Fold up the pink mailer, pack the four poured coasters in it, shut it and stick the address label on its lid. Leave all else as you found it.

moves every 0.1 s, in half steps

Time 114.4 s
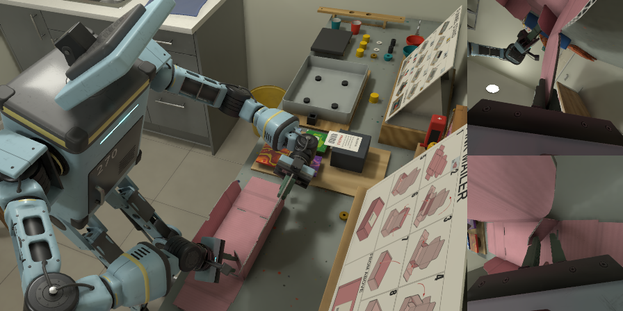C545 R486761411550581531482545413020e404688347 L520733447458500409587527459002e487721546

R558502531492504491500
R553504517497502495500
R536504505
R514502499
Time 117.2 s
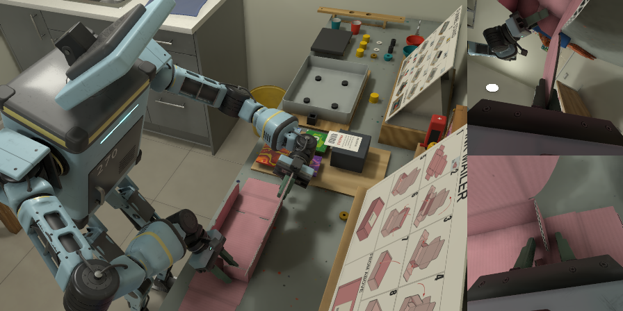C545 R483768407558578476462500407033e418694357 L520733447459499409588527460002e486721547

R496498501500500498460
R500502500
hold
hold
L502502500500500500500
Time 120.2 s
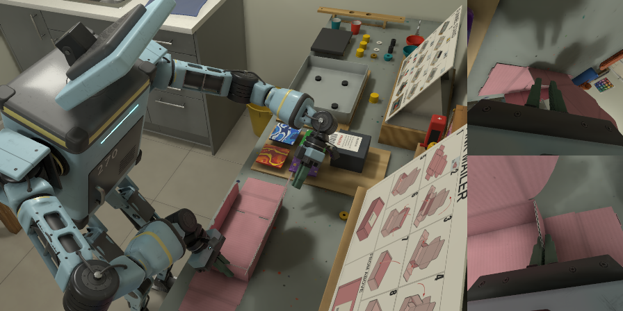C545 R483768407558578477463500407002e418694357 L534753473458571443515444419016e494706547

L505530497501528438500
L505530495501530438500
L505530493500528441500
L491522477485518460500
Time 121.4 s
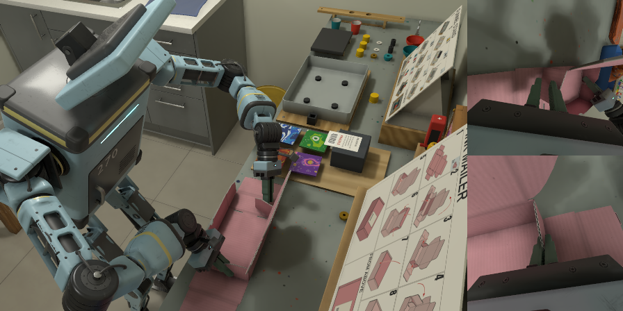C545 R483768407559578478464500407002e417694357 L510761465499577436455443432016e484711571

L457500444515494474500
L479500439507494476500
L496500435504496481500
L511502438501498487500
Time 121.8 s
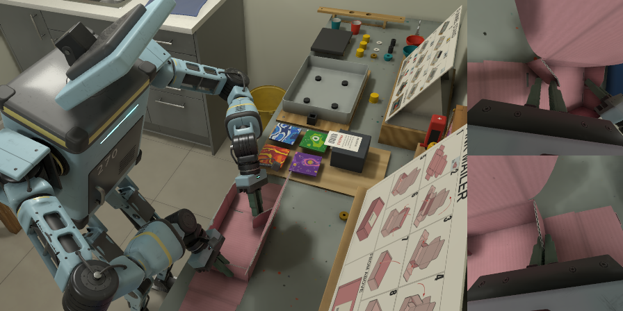C545 R483768407558578477463500407002e417694357 L504761452515580442449456426016e486716560

L523500446501498494500
L495484478506498509500
L449460519514500528500
L426446555518500535500
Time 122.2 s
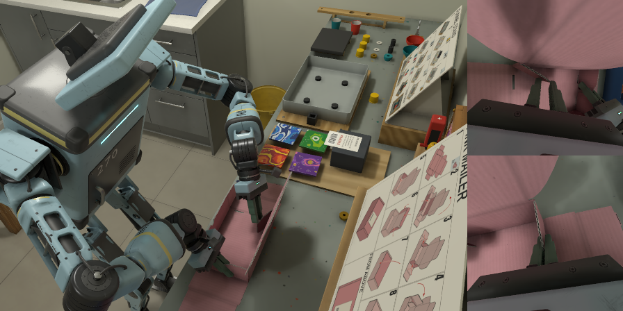C545 R483768407558578477463500407002e417694357 L501757447510584446452457424016e489714553

L428446577515500534500
L431458590513500532500
L430472595513502530500
L428486595512502528500
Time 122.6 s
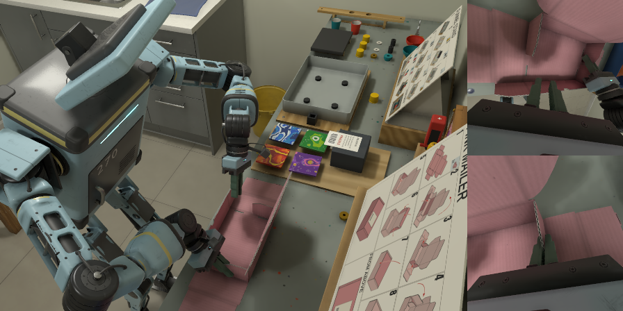C545 R483768407558578477463500407002e417694357 L486748465491589455463455419016e488708566

L428500593510500527500
L433532580508500521500
L443570561505500515500
L476576530e477512525
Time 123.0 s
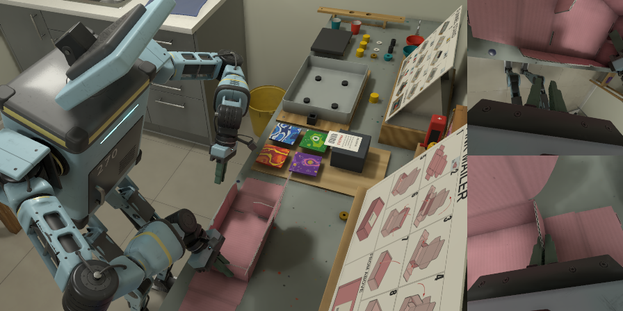C545 R483768407558578477463500407002e417694357 L472754482478589460470455416016e480707580

L518558498501500504500
L555528488
L574504494
L575488488
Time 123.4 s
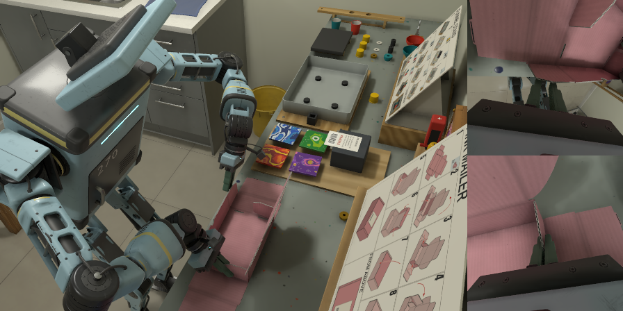C545 R483768407558578477463500407002e417694357 L481761482476589460470454416016e481708579

L565486470
L548488445
L526490429
L503492428
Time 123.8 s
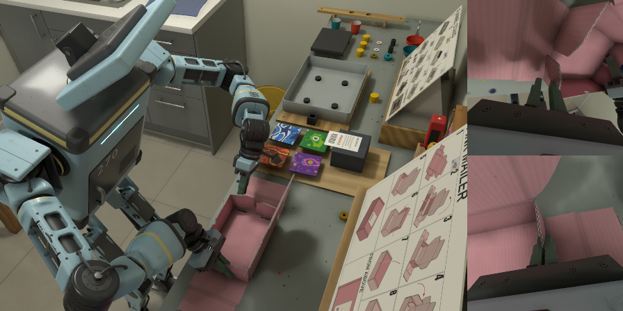C545 R483768407558578476462501408002e418695357 L491759471475589461470455416016e487710567

L486496435
L472502445
L457506454
L452506467
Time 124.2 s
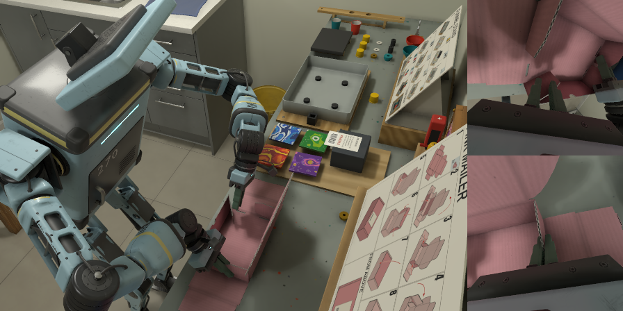C545 R483768407558578477463500407002e418694357 L486759459476589461470455416016e489713556

L455506481
L469504490
hold
L496502501
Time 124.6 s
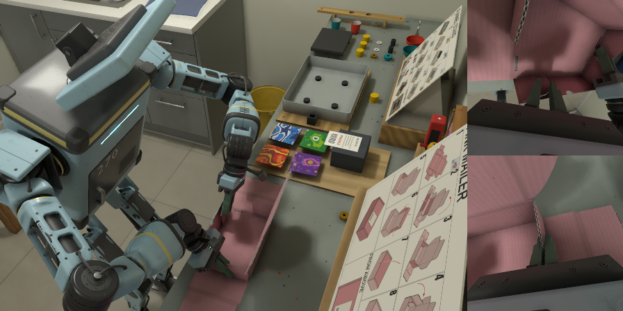C545 R483768407558578478464500407002e417694357 L479760456476589460470455416016e489715554

hold
hold
L512494487497500495500
L533484471493496487500
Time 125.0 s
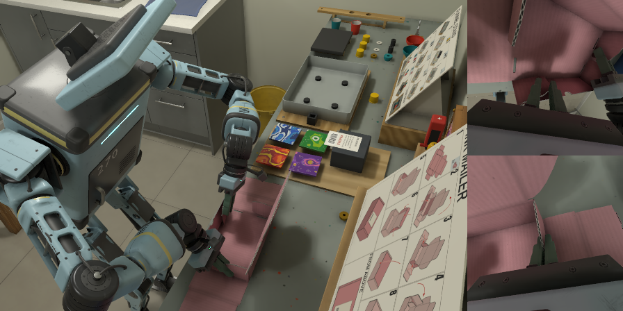C545 R483768407558578478464500407002e417694357 L481759454479589458469454417016e489715554

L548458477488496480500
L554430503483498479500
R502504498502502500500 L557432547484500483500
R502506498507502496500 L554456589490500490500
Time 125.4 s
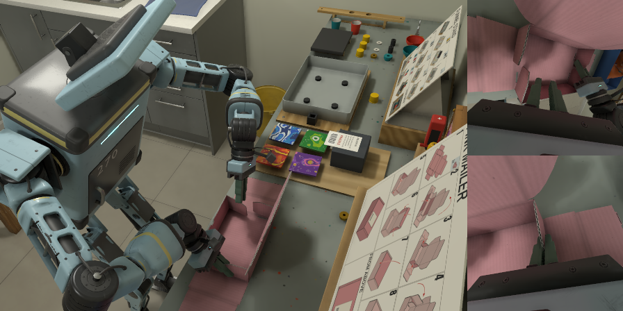C545 R483768407559578478463501407002e417694357 L493746459492586449464450421016e490710560

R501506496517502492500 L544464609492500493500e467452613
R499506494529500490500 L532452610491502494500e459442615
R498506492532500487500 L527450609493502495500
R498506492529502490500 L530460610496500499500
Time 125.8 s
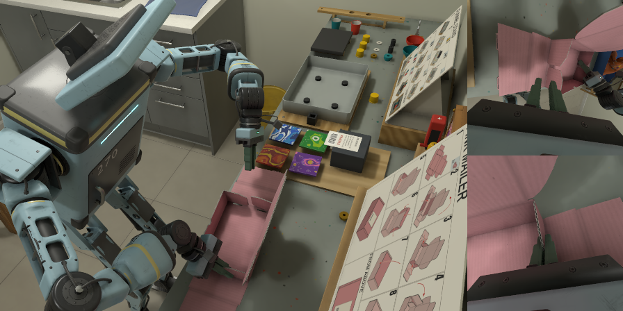C545 R483768406564576493464522409002e409696351 L500737483494583445462447424016e481698584

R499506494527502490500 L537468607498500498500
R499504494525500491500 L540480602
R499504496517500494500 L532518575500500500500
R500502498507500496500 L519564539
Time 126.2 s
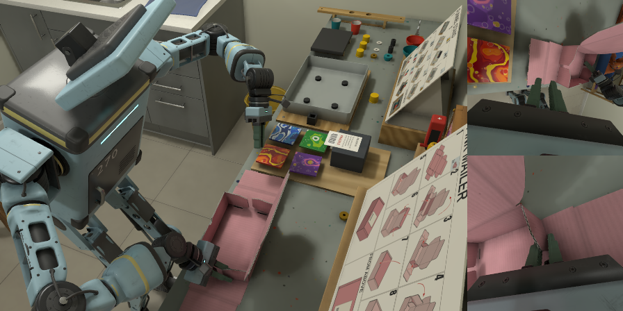C545 R483768405568573503465536414014e401698348 L507737502495583444461446425016e471689598

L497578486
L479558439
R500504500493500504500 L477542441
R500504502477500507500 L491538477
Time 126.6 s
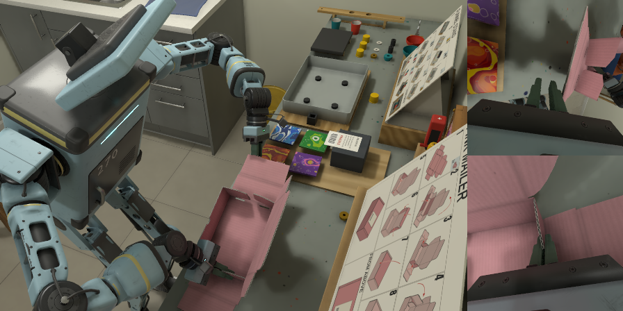C545 R483768405567575500464533413003e402697348 L504749493495583444461447425016e473696593

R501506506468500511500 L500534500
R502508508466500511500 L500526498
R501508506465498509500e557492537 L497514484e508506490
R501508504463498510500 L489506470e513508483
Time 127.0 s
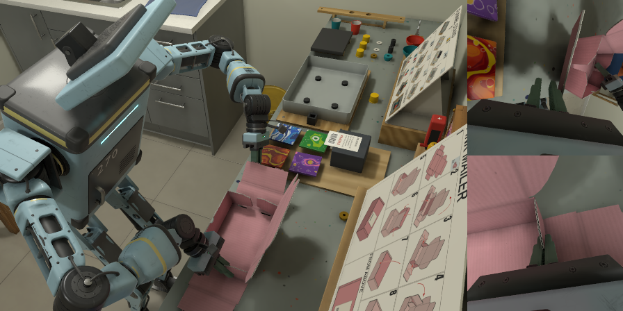C545 R483768407559579483462508408002e413694354 L503754492495583444461447425016e474699592

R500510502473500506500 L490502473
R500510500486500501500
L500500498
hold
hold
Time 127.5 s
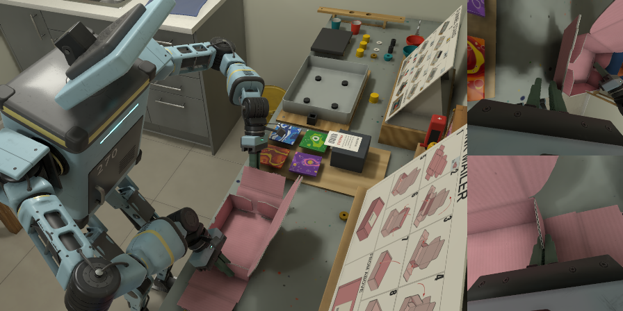C545 R484768407556579476462499407002e418693358 L502754489495583444461447425016e475700590

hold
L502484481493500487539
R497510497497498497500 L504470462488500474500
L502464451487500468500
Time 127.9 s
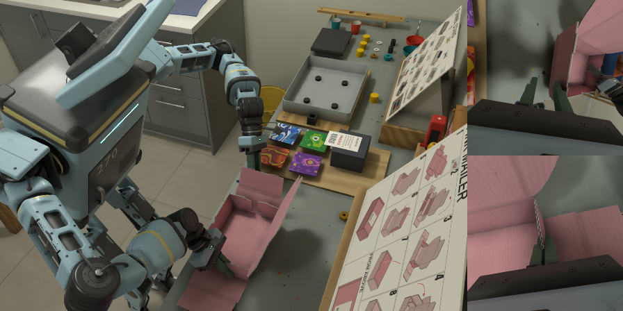C545 R483768407557579477462500407002e418693357 L502750484505579439455448428038e475700590

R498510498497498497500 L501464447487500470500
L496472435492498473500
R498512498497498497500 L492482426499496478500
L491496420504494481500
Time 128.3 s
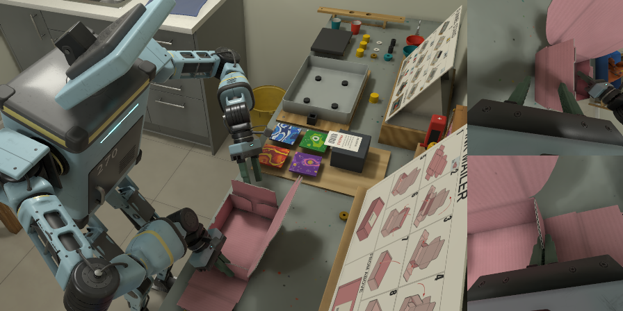C545 R483768407557579477462500407002e418693357 L501745470521575437446455429055e479706582

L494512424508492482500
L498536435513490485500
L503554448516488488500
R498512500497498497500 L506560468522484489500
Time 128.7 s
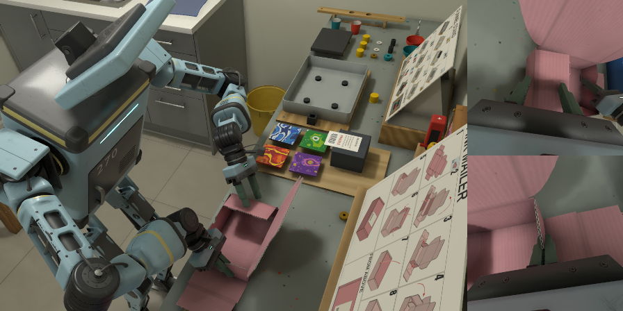C545 R483768407557579476462500408002e418693357 L501753457533578446448468421055e484716565

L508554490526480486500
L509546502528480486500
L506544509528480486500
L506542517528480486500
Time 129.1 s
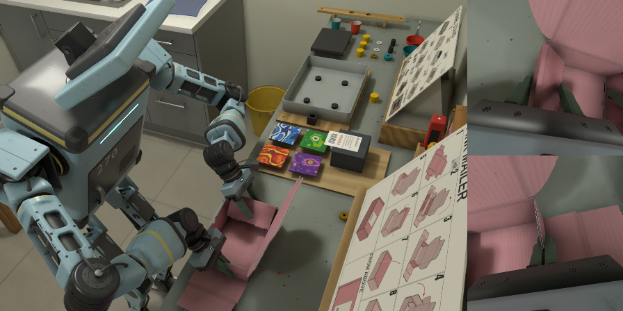C545 R483768407557579476462500408002e418693357 L502762458548581468458489410055e484722552

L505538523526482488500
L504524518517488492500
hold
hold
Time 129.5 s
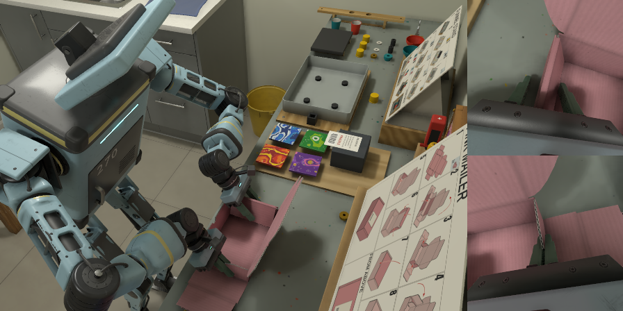C545 R483768407557579477462500408002e418693357 L503766460554581479465500406055e484725547

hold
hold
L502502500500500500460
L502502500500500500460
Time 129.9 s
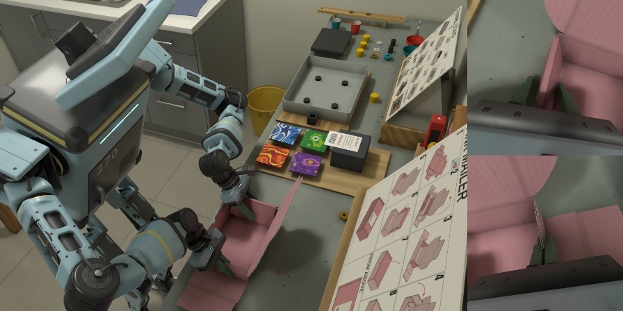C545 R483768407557579477462500407002e418693357 L503766460554582479465500406040e484725547

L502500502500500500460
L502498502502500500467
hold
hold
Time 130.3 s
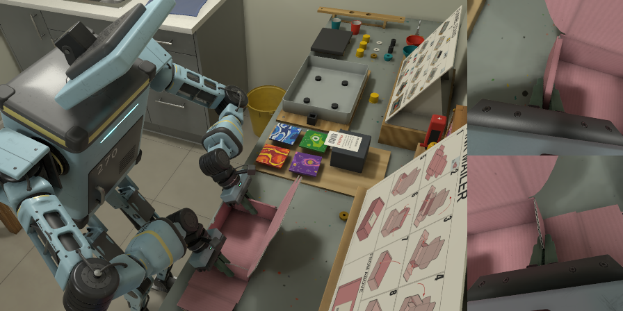C545 R483768407557579477462500407002e418693357 L503766461554581479463500407009e484724548

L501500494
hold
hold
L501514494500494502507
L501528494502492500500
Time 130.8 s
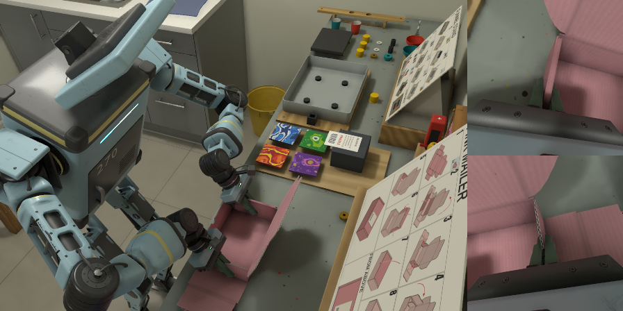C545 R483768407557579477462500408002e418693357 L503766461554581479463500407010e484724548

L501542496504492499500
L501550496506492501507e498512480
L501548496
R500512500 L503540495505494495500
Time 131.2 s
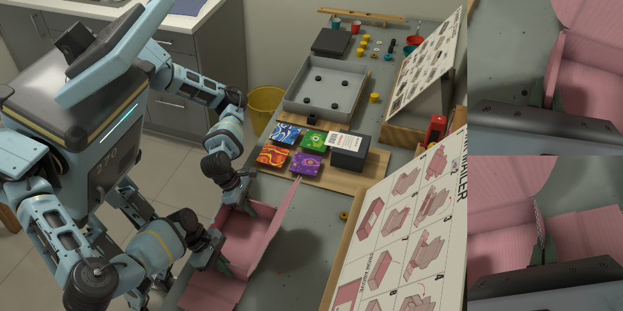C545 R483768407557579477462500408002e418694357 L502768461552583480464500407010e484724548

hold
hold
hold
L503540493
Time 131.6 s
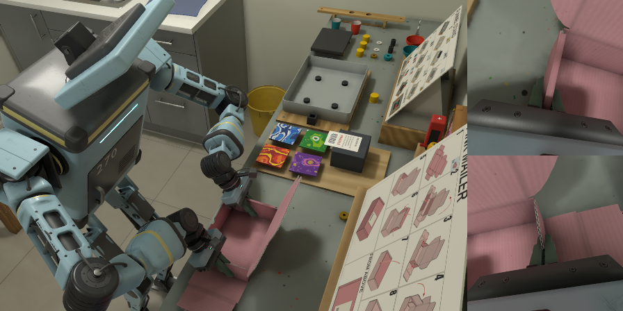C545 R483768407557579477462500408002e418694357 L502769461552583480464500407010e484724548

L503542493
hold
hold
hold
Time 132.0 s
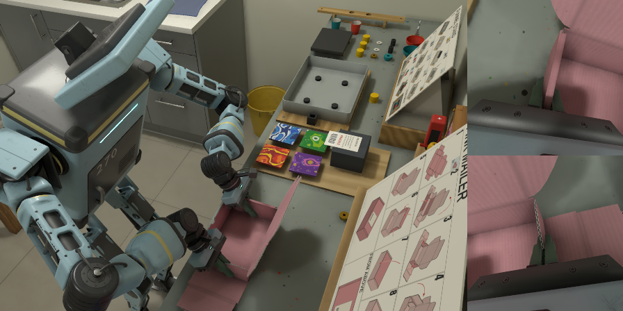C545 R483768407557579476462500408002e418694357 L502769461551583481464500407010e484724547

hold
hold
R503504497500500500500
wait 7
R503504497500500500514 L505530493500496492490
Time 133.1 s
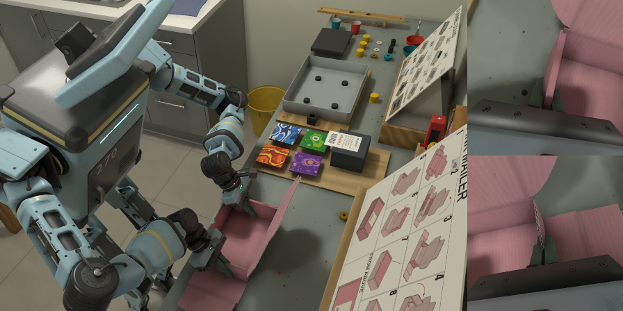C545 R483768407556579476461500408002e418694357 L502769461551584481464500407010e484724547

L503518493
L503506493498498492500
R502496498500498498500 L503498493496498493500
R487462505499494496500 L505496495
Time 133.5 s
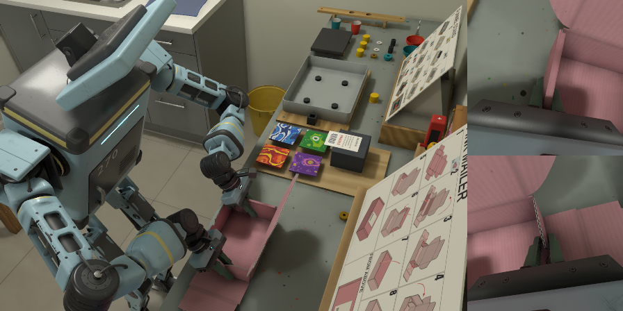C545 R483767406557579477462500407016e418694357 L503768461553582480464500407009e485724548

R474428514502492502500
R470420513517488511500 L500502498
R473430508531484520500 L500504498498500500500
R475444499541482520500 L500506498496500501500
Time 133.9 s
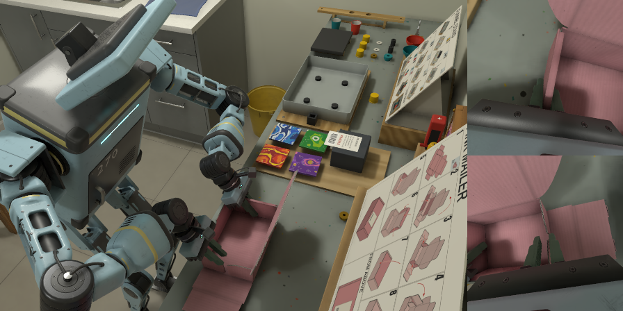C545 R477750409551586495471512405016e411683350 L503768461554582480465500406008e484724547

R476454493543484518500 L500506500490500502500
R472462475542486516500 L500506500485500505500
R470464455542488516500 L500504502481500506500
R466464436542490514500 L500504502477500507500
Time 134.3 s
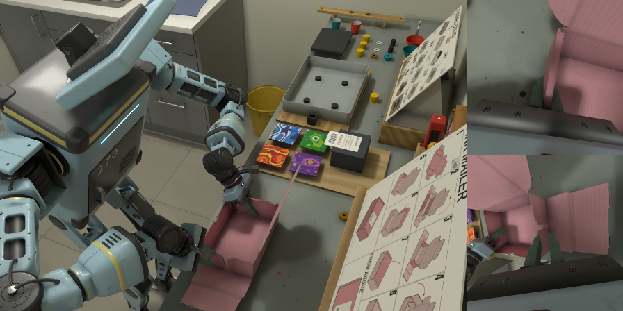C545 R471741402540588527477538410016e393677341 L503768461550582471465488407008e484724552

R463464424537490512500 L500502502475500507500
R462468418528492508500 L501502504477500507500
R463474412520494506500 L501502504477500507500
R465480411511496504500e440496494 L503500503477500507500
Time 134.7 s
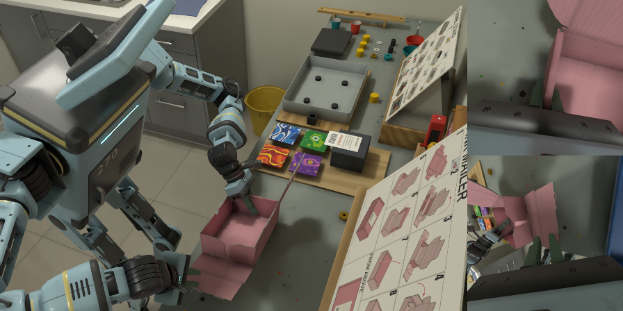C545 R463734383534583545479553418016e373677337 L503768461545579457467470411008e481723560

R468492417 L503500503478500505500
R479532441 L500500502486500503500
R493572475
R512576526
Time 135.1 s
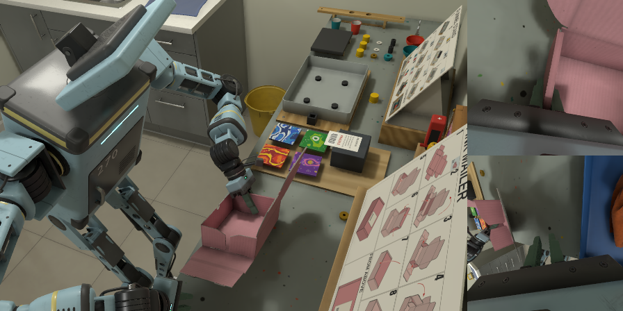C545 R459743374533582546479554419016e366679337 L503768462543576451467463413008e479723565

R524556564 L502502500502500500500
R517542550 L502502498513500495500
R505538513e519506502 L499504496525500491500
R499532496500500500500 L497504495532500487500
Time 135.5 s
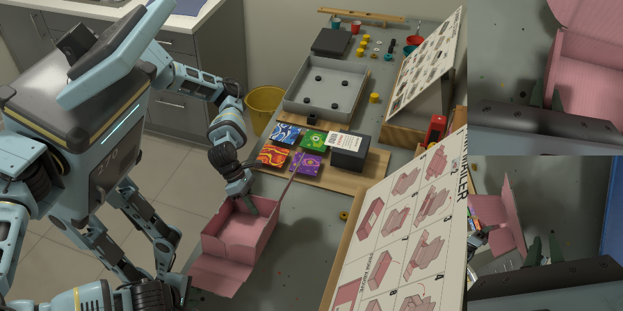C545 R462752382533583546479554418016e373682337 L503768461546580461466476409008e481724560

R501524504 L497506495534500487500
R507514521 L497506497534500487500
R513506530 L497508497530500486500
R509502523 L500506498518500490500
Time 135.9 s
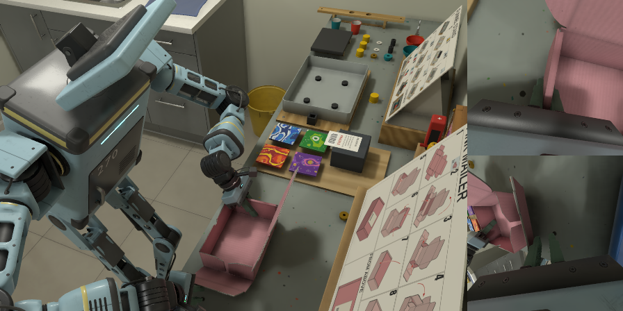C545 R464754386533582546479554418016e376683337 L503768460553582480465500406008e484724548

hold
hold
hold
R515484513495500487539
R530470526490500473500 L500508500
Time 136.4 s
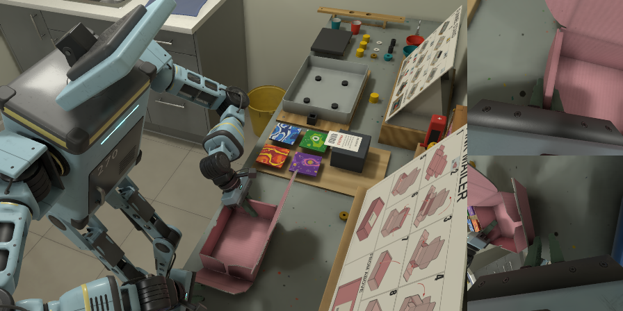C545 R465753387536582545481553417020e377682337 L503768460553582481465501406008e485724547

R534464534489500468500
R535466538489500470500
R539472549489500476500 L500508500498502498500
R544482562486502481500
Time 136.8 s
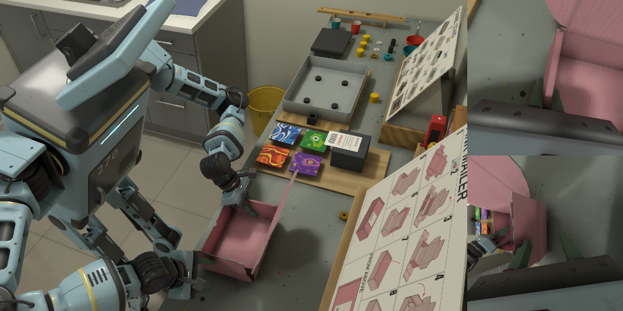C545 R473746396553576538493549413055e380682338 L503768460553583481465500406008e485724547

R545498566485506487500
R546514562484508491500 L500508500
R541534550481512496500
R537552537480514502500
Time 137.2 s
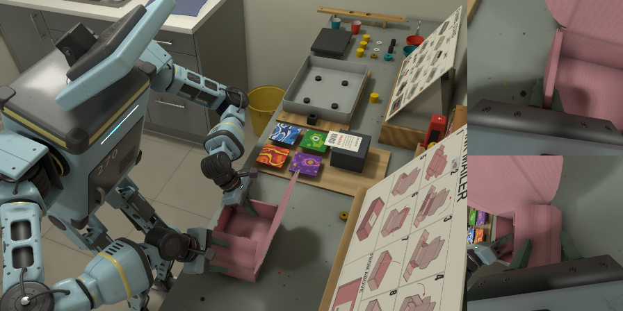C545 R482749409560576525491538408055e395687343 L503768461552583481466500406008e485724547

R525558519477516505500e567532537
R513554501473520506500
R504546491471520506500
R499542488469520507500 L500508500
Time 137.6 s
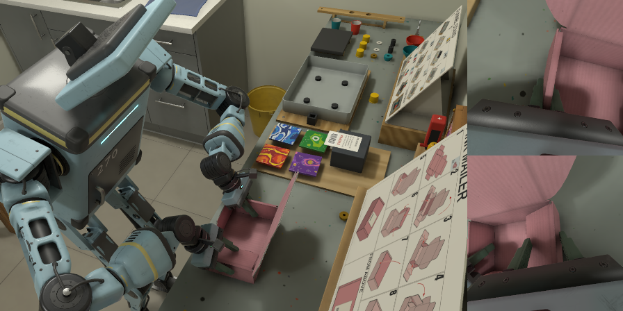C545 R485759411559581503478519404055e408694350 L503768460553583481465501406008e485724546

R492540483469520509500
R487538478473520508500
R490524484483514506500
hold
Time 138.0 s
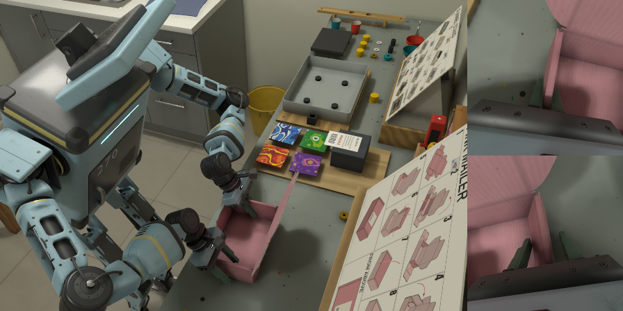C545 R483766408554582481465501406055e415697356 L503768460552583481465501407008e485724546

R500502498
R500502498
R500502498500500500460
R500502500500500500460
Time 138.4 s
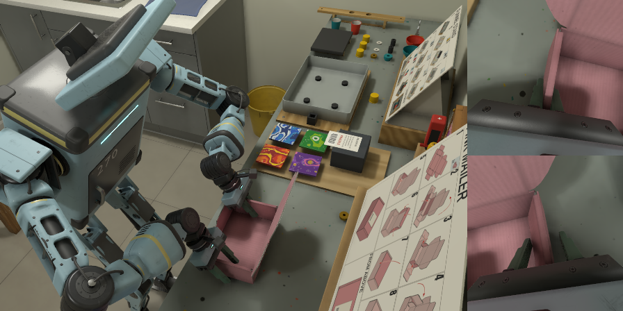C545 R483766407554582480465500406049e415697356 L503768460552583481464501407008e485724547

R502500498498500500460
R501500496498500500465
hold
hold
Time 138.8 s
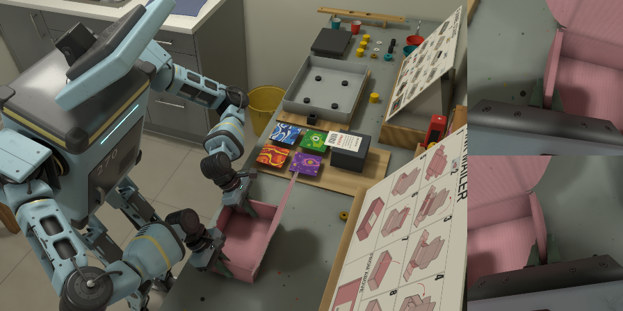C545 R483766407554582480464500407009e414697356 L503768461552583481465501406008e485724547

hold
hold
R501514504498500500497
R501528504
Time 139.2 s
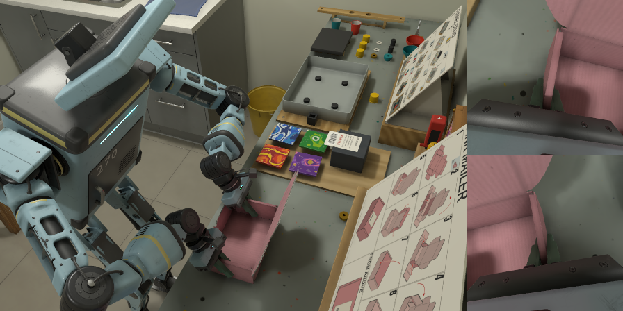C545 R483766407554582479464500407009e415698356 L503768461552583481465501406008e485723547

R501544504497502503500
R499554504495504503507
R498550502
hold
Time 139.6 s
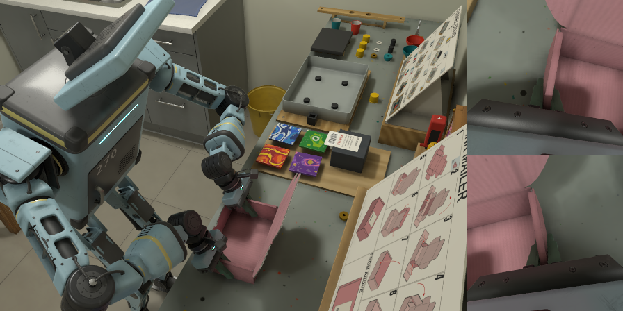C545 R483769407552583480465499406010e415698356 L503769461551584482465501406008e485723546

R500540502
hold
hold
R508528500495502497511 L502504498494502491540
R516518497497502497500 L502504498494502491540
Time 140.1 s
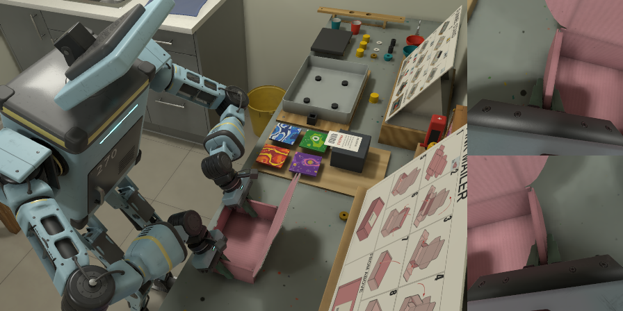C545 R483769407551584480465499406013e415698356 L503768461551584482465501406017e485724546

R525508493498500492500 L502506500494502493540
R529492490498500492500 L500502500497500495540
R507458496499498494500 L498472502500500498540
R489418504501498494500 L495436503500502502540
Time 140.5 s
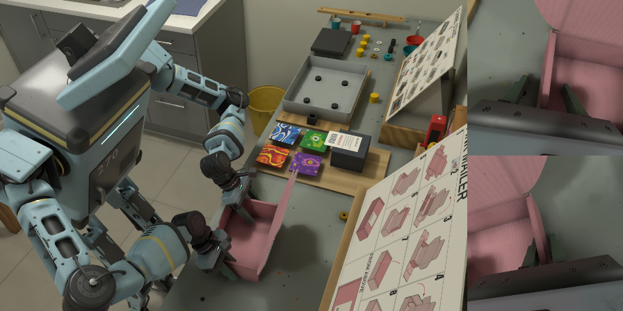C545 R486765406553583482467501406020e415696355 L502766461552583481465500406074e485723547

R475400509501498496500 L491412504501500504535e517472494
R475404507503498497500 L494416511504500507500e524458499
R483426489509496502500 L522440546505500513500e527438539
R491448469514494509500 L553464587508500521500
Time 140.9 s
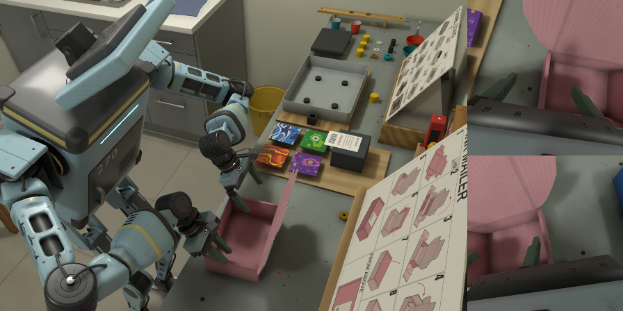C545 R482745406554583486469504405020e411686350 L503749465547586482465500406109e491713549

R496460462517492513500 L565478605509500525500
R496460462517490513500 L569482604507500525500
R499470467513486514500 L579500592510498527500
R505480474509482514500 L591518581510498529500
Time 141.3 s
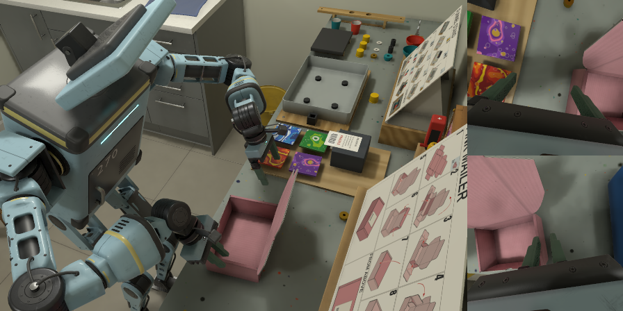C545 R481737398546589500475513404020e401679344 L518746487530595489465500406109e489703568

R508486478507480515500e491478496 L596528576511500530500
R508484480507482515500 L596528576510500529500
R506482478507482513500 L591532573512500526500
R504486481507482513500 L584538566511500524500
